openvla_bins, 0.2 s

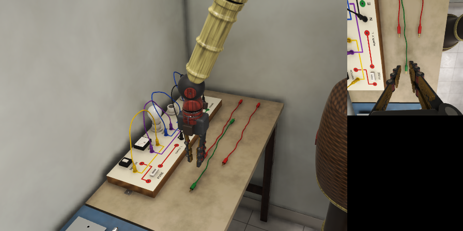R 74 144 1169, 8 83 55, 90 18 -40, 25. Base. Camera 878, -9 -83 -55

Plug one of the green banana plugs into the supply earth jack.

125 158 128 119 133 137 48 128 128 128
